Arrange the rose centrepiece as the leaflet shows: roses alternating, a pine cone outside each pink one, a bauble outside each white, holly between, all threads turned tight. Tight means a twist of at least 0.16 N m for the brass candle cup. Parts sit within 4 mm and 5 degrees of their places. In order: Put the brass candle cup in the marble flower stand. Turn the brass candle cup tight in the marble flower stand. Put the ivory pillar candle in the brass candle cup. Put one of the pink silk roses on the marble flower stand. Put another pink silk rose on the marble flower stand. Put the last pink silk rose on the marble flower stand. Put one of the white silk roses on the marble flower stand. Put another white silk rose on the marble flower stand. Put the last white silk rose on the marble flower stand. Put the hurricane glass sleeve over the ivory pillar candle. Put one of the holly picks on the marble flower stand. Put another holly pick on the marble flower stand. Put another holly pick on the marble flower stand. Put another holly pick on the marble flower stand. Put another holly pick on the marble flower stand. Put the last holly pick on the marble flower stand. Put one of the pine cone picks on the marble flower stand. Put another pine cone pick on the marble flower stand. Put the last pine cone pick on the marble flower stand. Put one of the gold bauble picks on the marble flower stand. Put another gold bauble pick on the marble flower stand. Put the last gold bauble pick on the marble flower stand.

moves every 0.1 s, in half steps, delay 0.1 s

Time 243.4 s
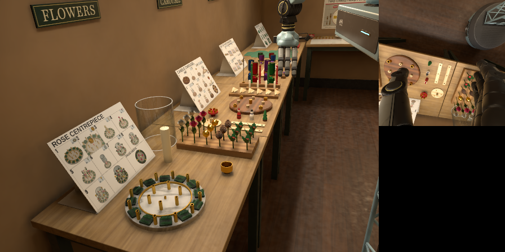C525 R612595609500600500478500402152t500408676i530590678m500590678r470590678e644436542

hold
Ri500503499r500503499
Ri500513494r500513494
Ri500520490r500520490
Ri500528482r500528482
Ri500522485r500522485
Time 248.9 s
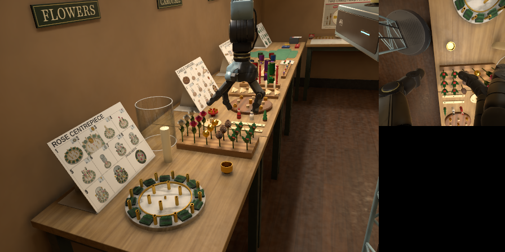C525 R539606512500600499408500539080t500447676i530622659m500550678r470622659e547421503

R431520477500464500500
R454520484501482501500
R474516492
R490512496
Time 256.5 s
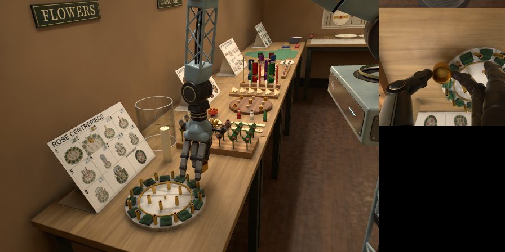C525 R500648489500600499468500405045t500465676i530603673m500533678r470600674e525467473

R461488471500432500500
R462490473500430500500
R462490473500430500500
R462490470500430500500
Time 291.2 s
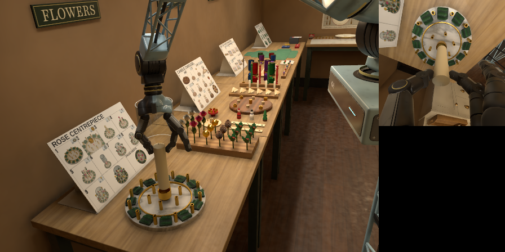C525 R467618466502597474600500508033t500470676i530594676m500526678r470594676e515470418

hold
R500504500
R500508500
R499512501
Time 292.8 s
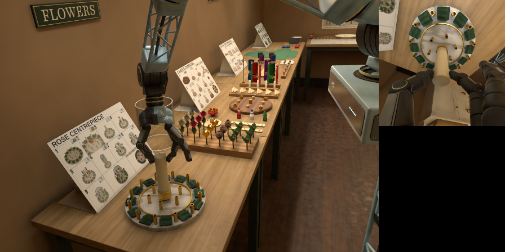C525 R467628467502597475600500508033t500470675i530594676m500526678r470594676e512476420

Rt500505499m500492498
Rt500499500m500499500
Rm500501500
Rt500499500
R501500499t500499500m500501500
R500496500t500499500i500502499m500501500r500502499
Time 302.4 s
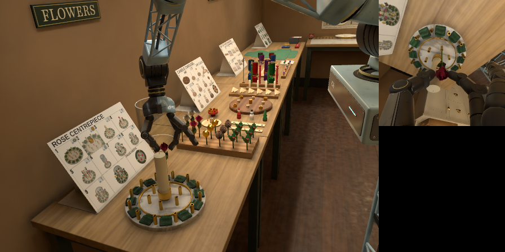C525 R469626481505597475598499517028t500472675i530608669m500524678r470608669e510479428

R498518496
R500518497
R501522499
R501528501
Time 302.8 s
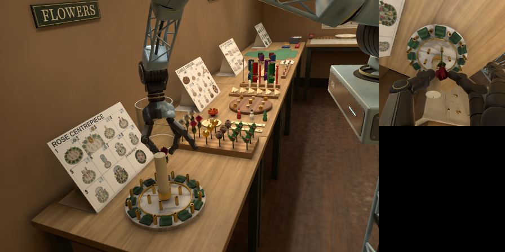C525 R469630481506597475598499517028t500472675i530608669m500524678r470608669e508481428

R500532500
R500530500
R500522500
R501514501
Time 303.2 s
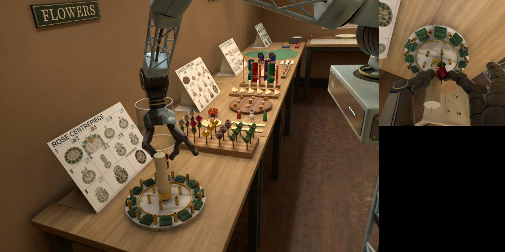C525 R469635481506597475598499518028t500472675i530608669m500524678r470608669e507485429

hold
hold
R500500500
hold
Rt500502500m500498500
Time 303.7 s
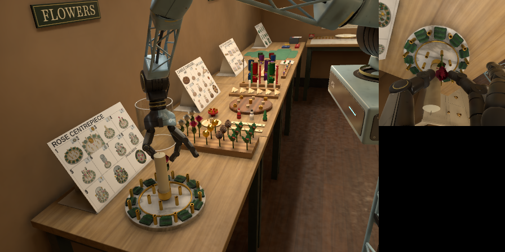C525 R469637481505597475598499517028t500473675i530608669m500524678r470608669e507486430

Rt500501500m500499500
R500498500t500499500m500501500
Re498504496
Rt500498500m500501500
Rt500498500m500501500
R500496500t500496500m500503500
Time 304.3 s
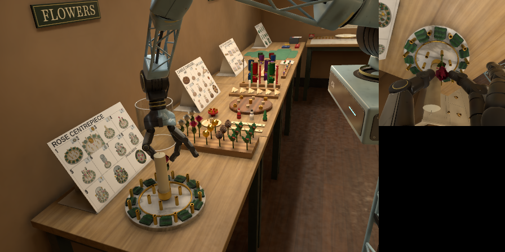C525 R469636481506597475598499517030t500471675i530608669m500525678r470608669e506486429

R501484501499500501500t500493500i500506497m500508500r500505496
R503472506t500492500i500511493m500509500r500511493
R509468525i500513491r500512492
R517472549t500497500i500510492r500510492
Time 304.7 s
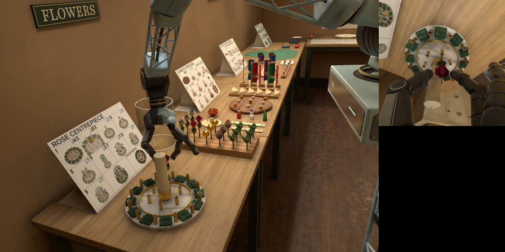C525 R469633481505597475598500518045t500464675i530615665m500532678r470616664e508483430

R526482577500498500500i500507494r500506495e501498545
R531488595500496500500r500505496e499508557
R536494605500494500500i500503497e499514568
R534496607500492500500e501516572
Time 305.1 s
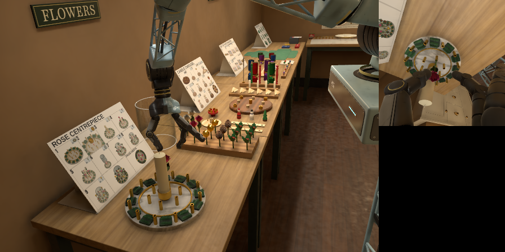C525 R473630495505597475598500519049t500463675i530622660m500535678r470621660e508483438

R534498607500492500500i500503497r500503497e502518574
R536500605500492500500i500504496e502520574
R536502605500494500500e505522576
R536502605500494500500r500503497e506526575
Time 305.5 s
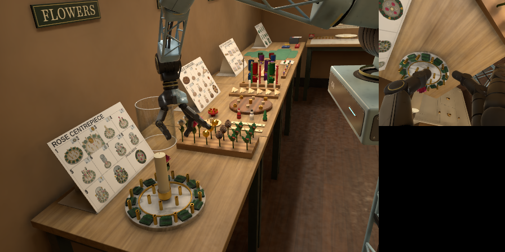C525 R480629516506597475597500524049t500463675i530622660m500535678r470622659e508486452

R534502607500494500500e509528575
R534504604500492500500i500503497e512528575
R534504604500492500500e514530576
R536504605501492501500r500504496e516532576
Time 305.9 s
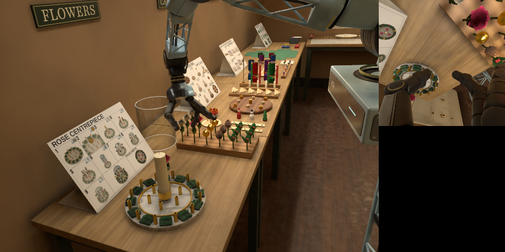C525 R487630537508596475596500529049t500463675i530622660m500535678r470622659e510492468

R536506605501494501500i500505496e519534576
R536508605501494501500e522538579
R536510605500494500500i500504496e525542579
R534512604500494500500i500501499e529544577
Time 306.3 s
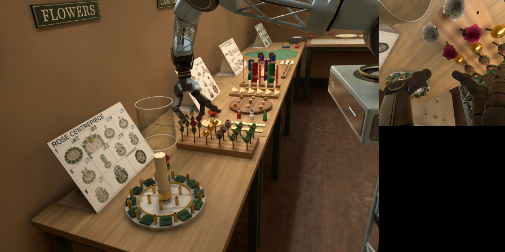C525 R495631561509597475594500534049t500463675i530625657m500535678r470622659e515501487

R531518592e529546568
R525524576501498501500
R515532545
R506536520
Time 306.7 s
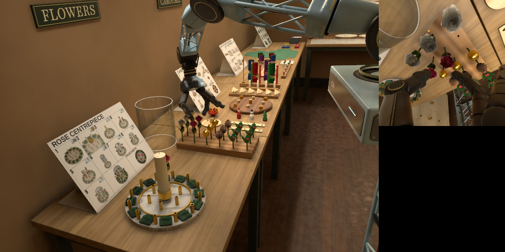C525 R500634577510596475593500537049t500463675i530625656m500535678r470622659e519509498

R500530503
R500522500
R499512499
R499506499
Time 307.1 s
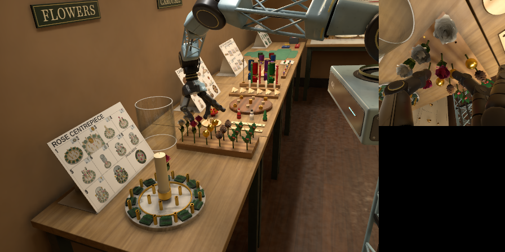C525 R501640580510596476593500537049t500463675i530625657m500535678r470622659e520513501

R499502499
hold
hold
R500498500t500501500m500499500r500503498
R497496500t500504500m500495500
